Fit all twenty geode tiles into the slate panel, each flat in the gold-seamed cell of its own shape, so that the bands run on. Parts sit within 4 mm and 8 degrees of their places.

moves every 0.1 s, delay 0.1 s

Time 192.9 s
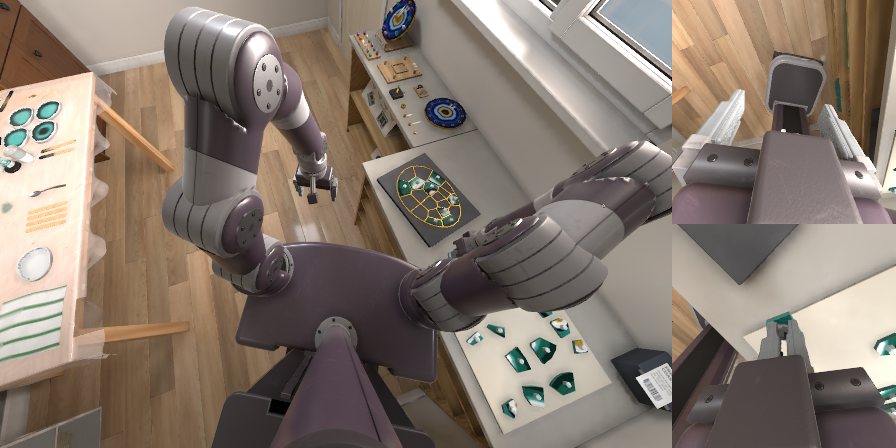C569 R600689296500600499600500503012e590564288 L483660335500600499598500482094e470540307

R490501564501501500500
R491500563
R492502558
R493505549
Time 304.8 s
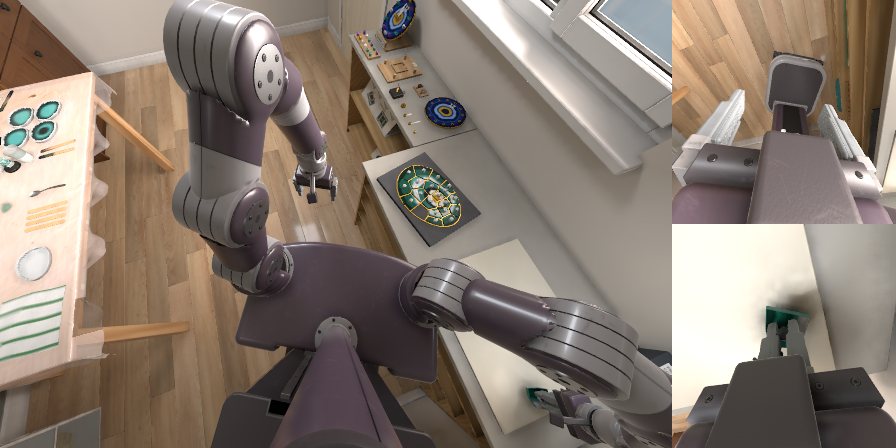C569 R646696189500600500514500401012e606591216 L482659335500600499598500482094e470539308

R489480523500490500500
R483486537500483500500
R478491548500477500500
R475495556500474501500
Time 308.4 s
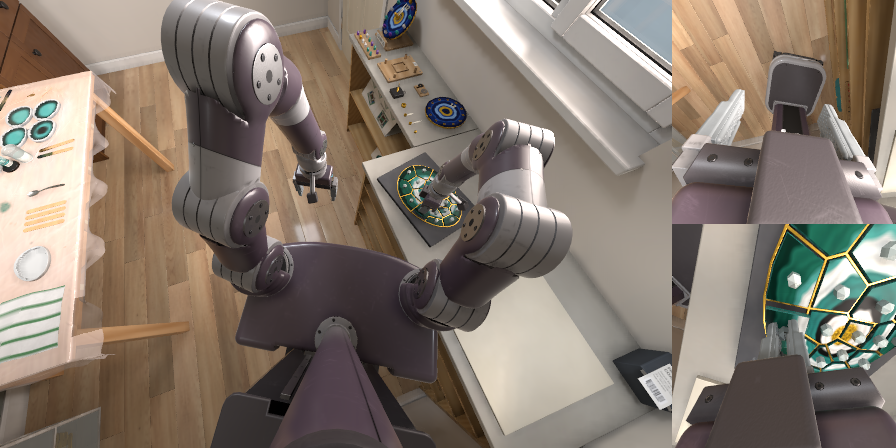C569 R581696340501600500549500587012e569577310 L482659335500600499598500482094e470538307

R499507499
R500505499
R499504499
R499502499
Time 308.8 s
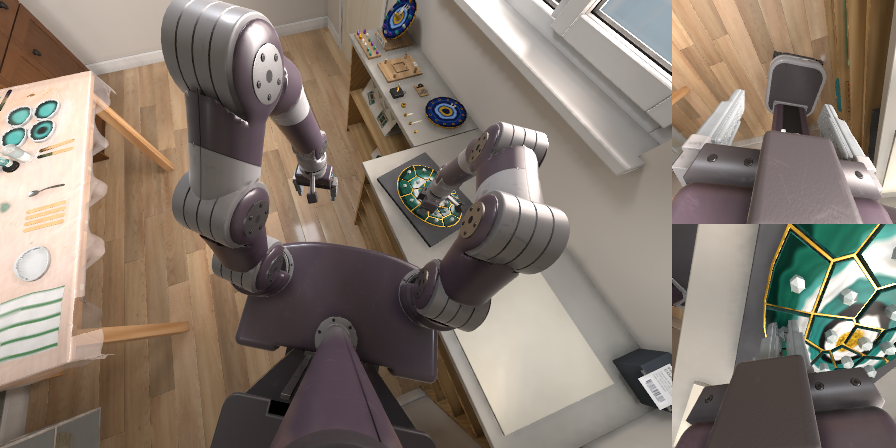C569 R581699340501600500549500587012e569579311 L482659335500600499598500482094e470538307

hold
hold
R499499500
hold
hold
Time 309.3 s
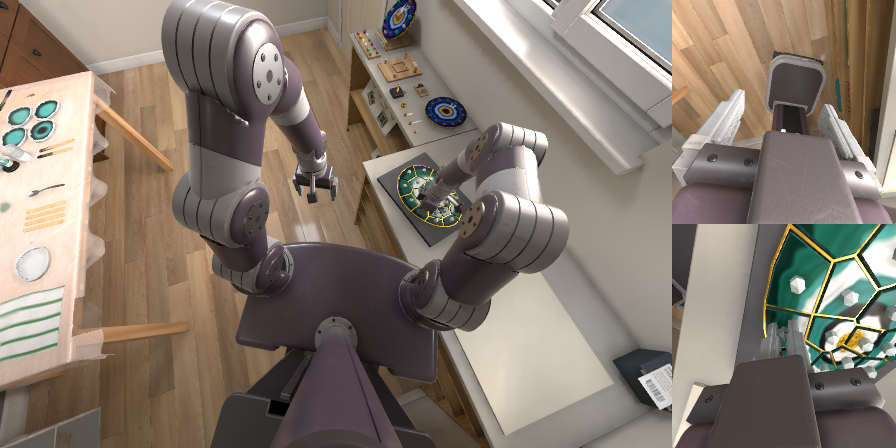C569 R581699340501600500549500587012e569579311 L482659335500600499598500482094e470538307

R500499499
R500499499500500500510
R500499499500500500509
hold
hold
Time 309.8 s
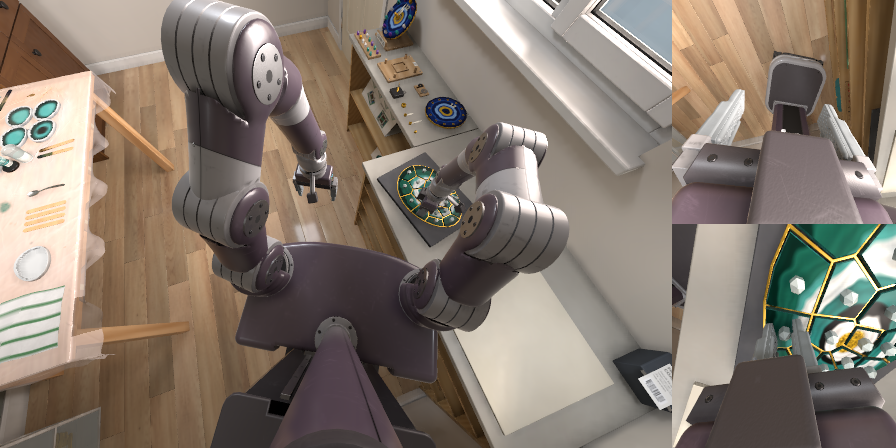C569 R581699340501600500549500587022e569579311 L482659335500600499598500482094e470538307

hold
R499491499
R500481499
R504480499500502500500
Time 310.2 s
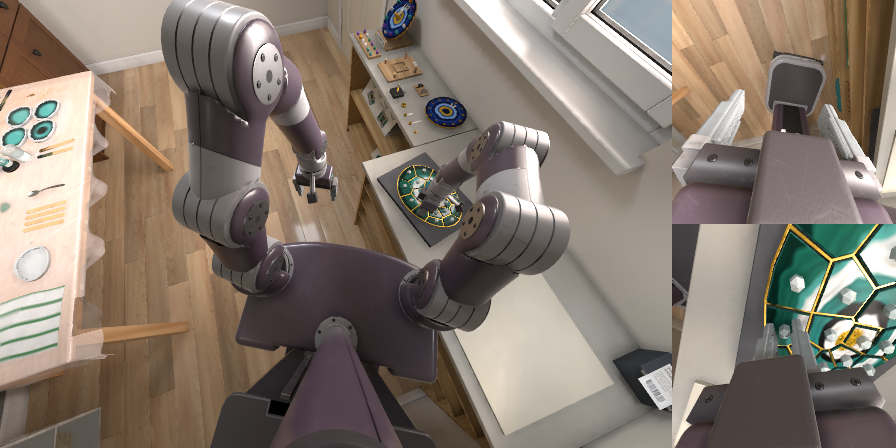C569 R581697340501600500549500587021e569578310 L482659335500600499598500482094e470538307

R509485498500506500500
R520484496500514500500
R531478494500522500500
R539472493500527500500
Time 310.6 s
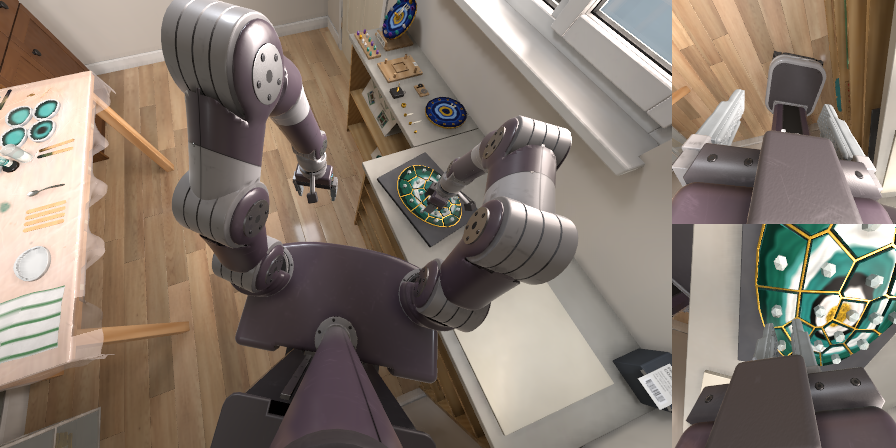C569 R587689339500600500561500579021e571573307 L483659335500600499598500482094e470538307

R543468493500530500500
R545467493500531500500
R546467493499531499500
R546467493499532499500
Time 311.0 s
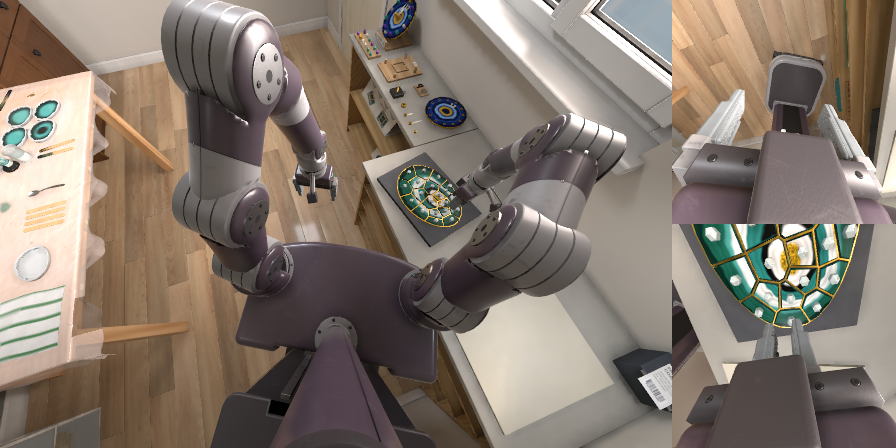C569 R605676336500600501588500547021e579566300 L482659335500600499598500482094e470538307

R546467493499532499500
R544469493500530500500
R540472493500527500500
R530478495500521499500
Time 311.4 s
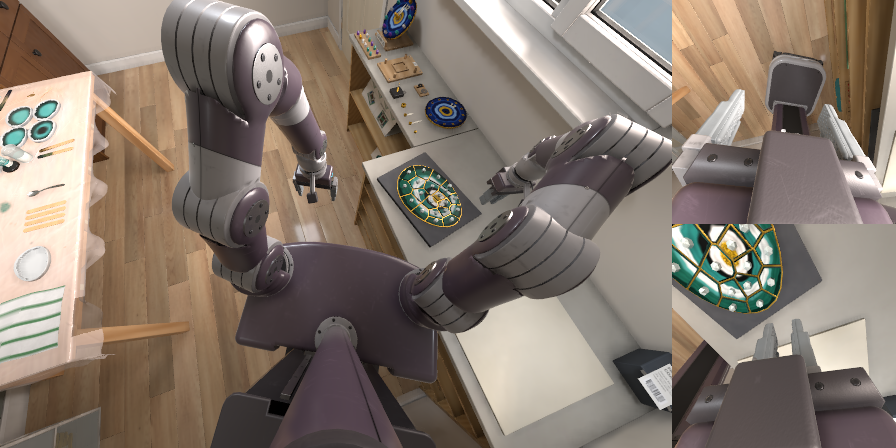C569 R624663333499600500600501505021e586562295 L482659335500600499598500482094e470538307

R519485497499514499500
R509492498
R503497499500502499500
R499499499
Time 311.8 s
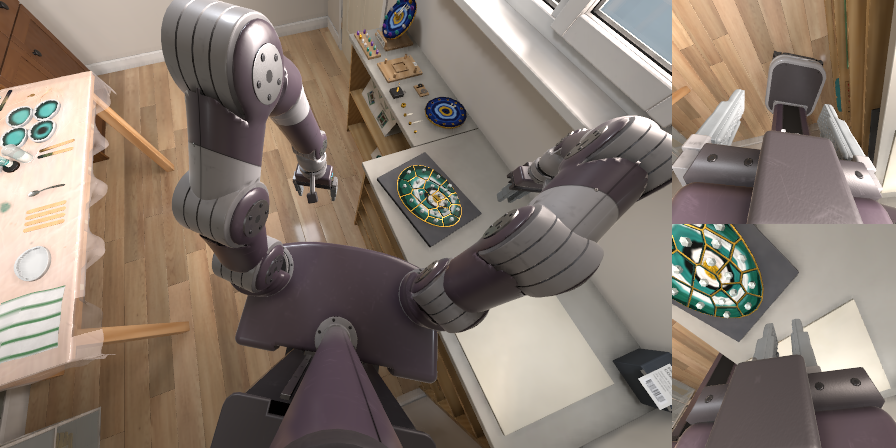C569 R631658332500600500599500487021e589562293 L482659335500600499598500482094e470538307

R498499499500500500500
hold
hold
hold
hold
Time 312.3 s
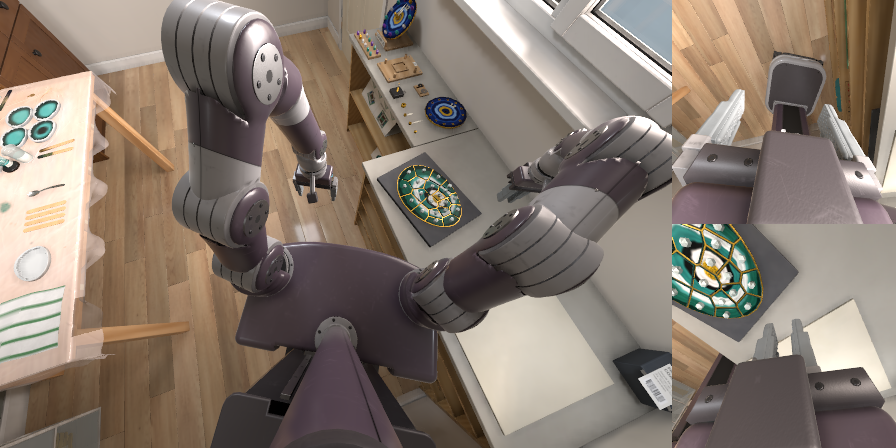C569 R631658332500600500599500487021e589562293 L482659335500600499598500482094e470538307

hold
R498499498
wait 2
R499498499
hold
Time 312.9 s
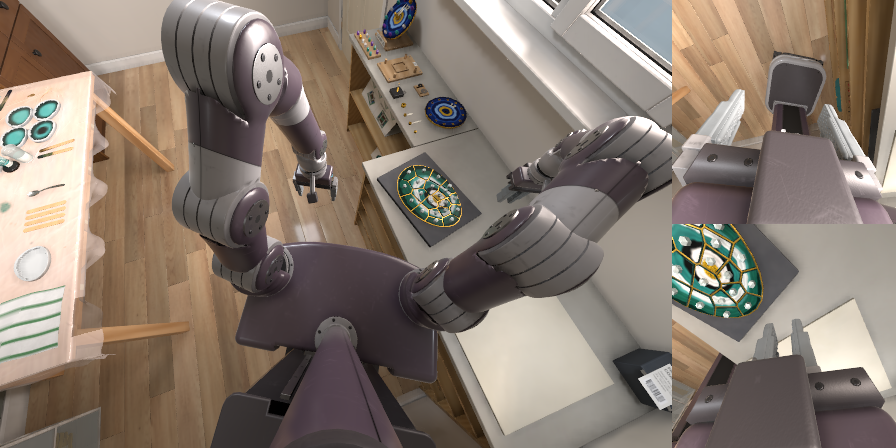C569 R631658331500600500599500487021e589561293 L482659335500600499598500482094e470538307

hold
hold
hold
hold
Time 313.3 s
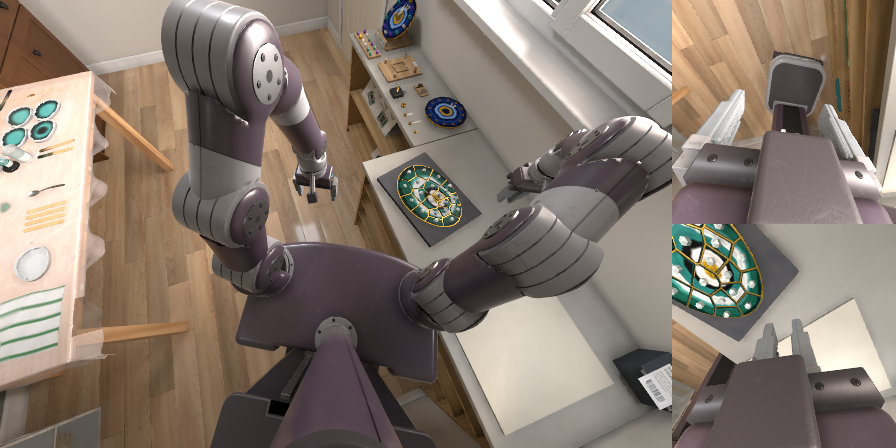C569 R631658331500600500599500487021e589561293 L482659335500600499598500482094e470538307

hold
hold
hold
hold
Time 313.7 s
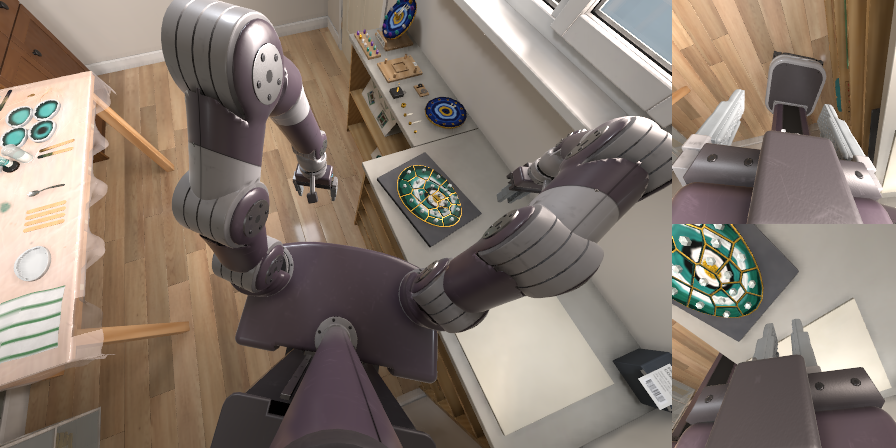C569 R631658331500600500599500487021e589561293 L482659335500600499598500482094e470538307

done
